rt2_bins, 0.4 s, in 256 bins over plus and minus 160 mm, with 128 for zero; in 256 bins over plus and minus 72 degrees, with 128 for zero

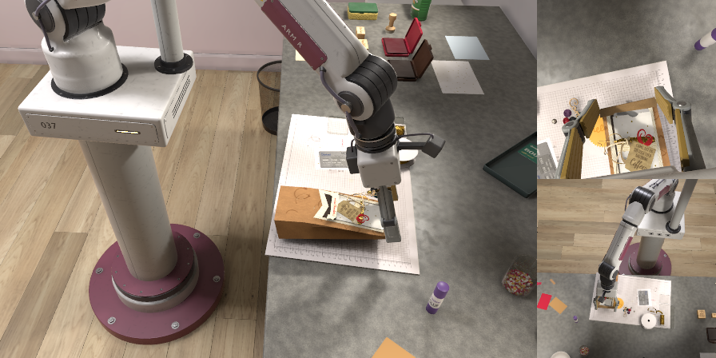R 282 664 815, 0 32 -95, 100 -2 0, 86. Camera 840 508 1444, -70 -9 -71, -12 99 0

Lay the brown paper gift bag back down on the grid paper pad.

0 126 130 105 119 127 134 104
